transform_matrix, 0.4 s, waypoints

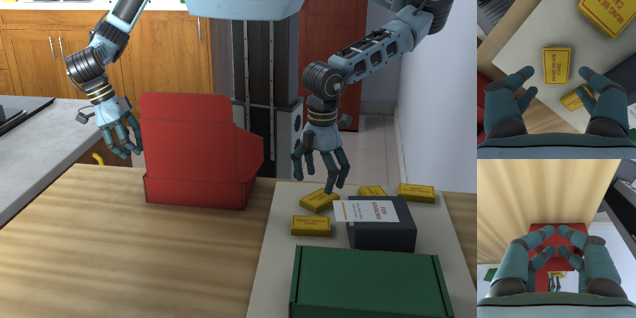R 451 -107 102, -10 36 -93, -97 -25 0, 3, tips 18 -10 131, 19 9 131, -19 10 131, -19 -9 131. L 377 336 78, -1 -1 -100, 40 92 -1, 64, tips 18 40 131, 19 -40 131, -19 -40 131, -19 40 131. Base. Camera 1336 633 616, -80 -41 -44, -44 90 -3
right matrix: 0.230 -0.969 -0.095 0.451 -0.898 -0.248 0.362 -0.107 -0.375 0.002 -0.927 0.102; gripper: 0.003; thumb: 0.018 -0.010 0.131; index: 0.019 0.009 0.131; middle: -0.019 0.010 0.131; ring: -0.019 -0.009 0.131
left matrix: -0.917 0.398 -0.006 0.377 0.398 0.917 -0.006 0.336 0.003 -0.008 -1.000 0.078; gripper: 0.064; thumb: 0.018 0.040 0.131; index: 0.019 -0.040 0.131; middle: -0.019 -0.040 0.131; ring: -0.019 0.040 0.131
base: 0.000 0.000 0.000

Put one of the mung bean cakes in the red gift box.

right matrix: 0.228 -0.969 -0.096 0.450 -0.898 -0.247 0.363 -0.108 -0.376 0.003 -0.927 0.102; index: 0.019 0.010 0.131
left matrix: -0.917 0.399 0.006 0.372 0.399 0.917 -0.004 0.337 -0.007 -0.001 -1.000 0.028; index: 0.019 -0.041 0.131
base: 0.000 0.000 -0.001
